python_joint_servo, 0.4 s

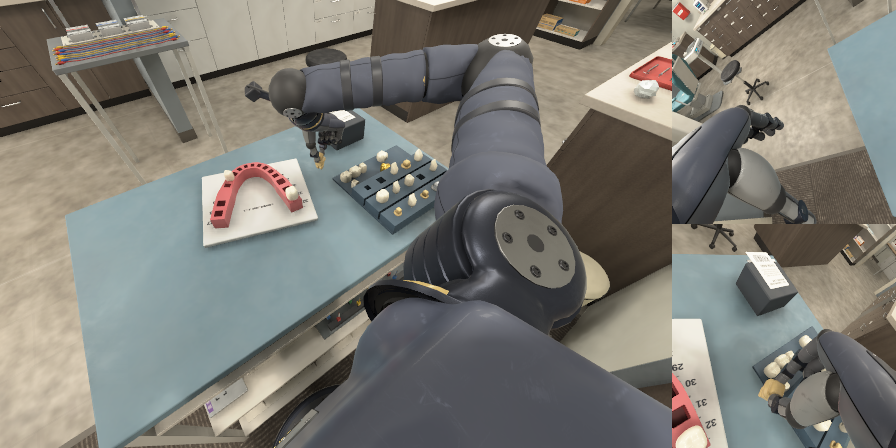R joints 107 74 -113 113 59 -100 116, 464 -462 152, -1 0 -100, 20 -98 0, 5, tips 15 32 124, 16 58 125, 7 45 62, -11 43 56, -22 42 51. L joints 86 61 -55 127 74 -99 59, 460 240 311, 0 0 -100, -100 0 0, 96, tips 15 12 123, 21 -106 124, 4 -106 125, -13 -107 122, -28 -104 102. Torso joints 723. Base. Head -52 52. Camera 97 -59 568, 38 -48 -79, -78 -62 0
right.servo_j([1.866, 1.290, -1.965, 1.976, 1.032, -1.739, 2.029])
right.gripper.move(0.005)
right.move_thumb(0.015, 0.032, 0.124)
right.move_index(0.016, 0.058, 0.125)
right.move_middle(0.007, 0.045, 0.062)
right.move_ring(-0.011, 0.043, 0.056)
right.move_little(-0.022, 0.042, 0.051)
left.servo_j([1.507, 1.073, -0.959, 2.223, 1.295, -1.734, 1.026])
left.gripper.move(0.096)
left.move_thumb(0.015, 0.012, 0.123)
left.move_index(0.021, -0.106, 0.124)
left.move_middle(0.004, -0.106, 0.125)
left.move_ring(-0.013, -0.107, 0.122)
left.move_little(-0.028, -0.104, 0.102)
torso.move(0.723)
base.move(0.000, 0.000, 0.000)
head.move(-0.901, 0.906)

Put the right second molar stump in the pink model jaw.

right.servo_j([1.812, 1.031, -1.943, 1.769, 1.220, -1.861, 2.358])
right.gripper.move(0.000)
right.move_thumb(0.016, 0.046, 0.120)
right.move_index(0.018, 0.045, 0.120)
right.move_ring(-0.011, 0.044, 0.055)
left.servo_j([1.509, 1.072, -0.957, 2.222, 1.298, -1.736, 1.025])
torso.move(0.722)
